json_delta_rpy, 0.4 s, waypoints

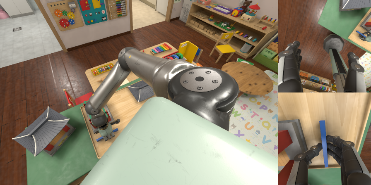R 408 -152 30, 0 1 -100, -91 41 1, 8, tips 0 -14 144, 23 12 147, 0 13 146, -23 12 147. L 404 270 443, 0 0 -100, 0 -100 0, 126, tips 0 76 145, 23 -74 147, 0 -74 147, -23 -74 147. Base. Head -55 53. Camera 97 -60 834, 34 -49 -80, -82 -57 0

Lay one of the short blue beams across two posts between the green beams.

{"right": {"position": {"x": 0.1, "y": -0.5, "z": 2.6}, "rotation": {"roll": -0.4, "pitch": -0.1, "yaw": 0.0}, "grip": 0.09, "thumb": {"thumb_x": 0.0, "thumb_y": -2.5, "thumb_z": -0.5}, "index": {"index_x": 0.0, "index_y": 4.1, "index_z": 0.1}, "middle": {"middle_x": 0.0, "middle_y": 4.1, "middle_z": 0.0}, "ring": {"ring_x": 0.0, "ring_y": 4.2, "ring_z": 0.1}}, "left": {"position": {"x": 0.2, "y": -0.1, "z": -0.1}}, "base": {"forward": 0.2, "left": 0.3, "turn_left": 0.0}, "head": {"pan": 0.2, "tilt": 0.0}}
